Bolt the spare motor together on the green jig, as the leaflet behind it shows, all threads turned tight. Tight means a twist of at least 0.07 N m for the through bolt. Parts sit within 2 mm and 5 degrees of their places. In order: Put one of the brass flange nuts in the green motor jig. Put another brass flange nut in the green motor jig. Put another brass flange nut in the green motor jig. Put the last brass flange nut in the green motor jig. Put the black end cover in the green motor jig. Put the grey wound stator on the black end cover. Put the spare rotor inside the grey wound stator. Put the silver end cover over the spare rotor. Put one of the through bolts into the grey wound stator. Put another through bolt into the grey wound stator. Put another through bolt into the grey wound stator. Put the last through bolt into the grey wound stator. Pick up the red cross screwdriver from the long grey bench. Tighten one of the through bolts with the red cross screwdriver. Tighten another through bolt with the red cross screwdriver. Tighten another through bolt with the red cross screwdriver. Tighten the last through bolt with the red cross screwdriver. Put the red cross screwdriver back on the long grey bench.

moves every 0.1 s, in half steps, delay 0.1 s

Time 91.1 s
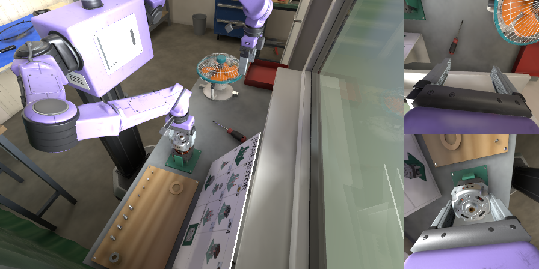C549 R480659376500600500406500533076e423576321 L544612436500600500546500589094e479518473

R500532500e503522501 Le501500502
R500532500
R500526500
R500518500
R500512500
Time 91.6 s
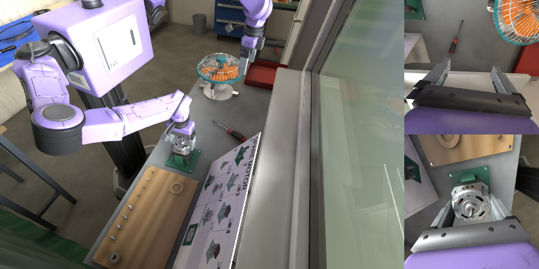C549 R480665376500600500406500533076e424580321 L544612436500600500546500589094e479519473

R500508500
hold
hold
R501502502
hold
hold
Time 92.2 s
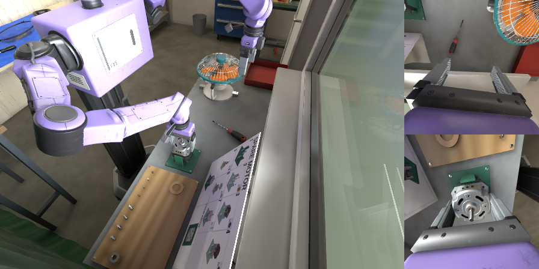C549 R480667376500600500406500533076e424581321 L544612436500600500546500589094e479519473

hold
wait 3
R500504500
R500510500
R500514500
R500512500
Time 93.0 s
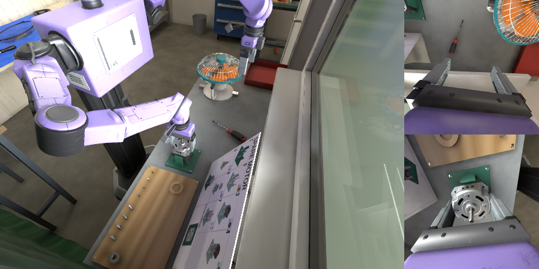C549 R480668376500600499406500533076e425581322 L544612436500600500546500589094e479519473

hold
hold
R500502500
hold
hold
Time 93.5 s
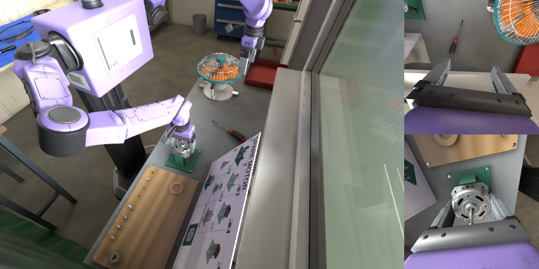C549 R480670376500600499406500533076e425582322 L544612436500600500546500589094e479519473

R499502498
hold
hold
R499502498500500500516
hold
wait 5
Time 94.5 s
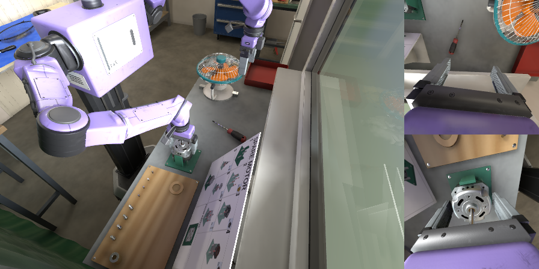C549 R480670376500600499406500533092e425582322 L544612436500600500546500589094e479519473

hold
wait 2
R500488500
R500468500
R501446502e491476493
R501430502e488468492 Le500500500
